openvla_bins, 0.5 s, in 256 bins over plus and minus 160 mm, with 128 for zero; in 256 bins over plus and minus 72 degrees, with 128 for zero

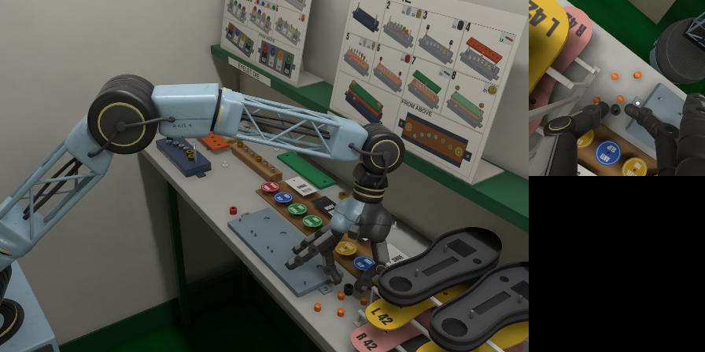R 172 208 1102, -15 94 31, -91 -25 33, 26, tips 0 -26 176, 30 116 164, 0 23 178, -30 125 157. Base. Camera 783, -1 -86 -51

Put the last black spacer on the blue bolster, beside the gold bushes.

131 132 139 128 128 128 43 128 128 128 128 130 126 128 128 128 128 128 128 128 128 128
